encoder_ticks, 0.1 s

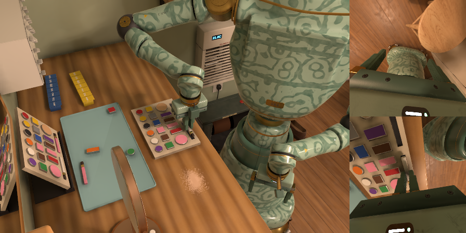R joints 49 69 -77 139 85 -99 -123, 278 -264 837, -1 -1 -100, -70 71 0, 9. L joints 17 8 -46 93 51 -116 85, 346 59 686, 0 0 -100, 0 -100 0, 110. Torso joints 324. Base. Camera 1029 -32 1651, -67 -25 -70, -36 93 1
2606,2830,1172,3629,3011,926,643,9,2244,2134,1530,3111,2630,723,3012,110,324,0,0,2048

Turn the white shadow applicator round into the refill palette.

2605,2834,1172,3629,3011,928,634,6,2244,2134,1530,3111,2630,723,3012,110,324,0,0,2048
